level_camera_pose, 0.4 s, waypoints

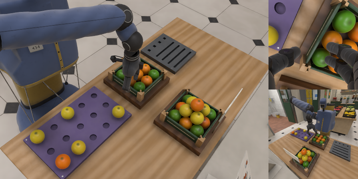R 51 840 730, 4 99 12, 26 -12 96, 50, tips 0 -37 176, 15 36 178, -15 36 178. Base. Camera 945, 6 77 63, 100 -8 0
R513710433504599512526488596050t500500500i500500500m500500500 B500500500

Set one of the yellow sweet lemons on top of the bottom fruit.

R501717405501600500564500577050t500501500i500499500m500499500
